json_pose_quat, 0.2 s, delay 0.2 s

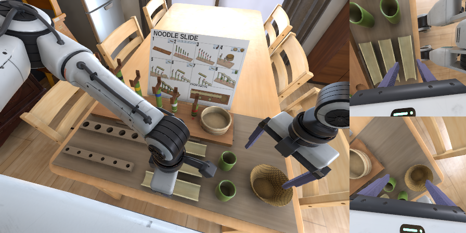R 381 -206 829, 1 0 -100, -72 -70 -1, 128. L 274 64 785, 0 0 -100, -100 1 0, 62. Base. Head 14 52. Camera 143 18 1280, 60 15 -79, 24 -97 0
{"right": {"position": [0.381, -0.206, 0.829], "rotation": [0.004, -0.922, 0.388, -0.004], "gripper": 0.128}, "left": {"position": [0.274, 0.064, 0.785], "rotation": [0.000, 0.702, -0.712, -0.001], "gripper": 0.062}, "base": [0.000, 0.000, 0.000], "head": [0.246, 0.907]}

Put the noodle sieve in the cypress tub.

{"right": {"position": [0.345, -0.237, 0.810], "rotation": [0.000, -0.922, 0.388, -0.001]}, "head": [0.247, 0.905]}
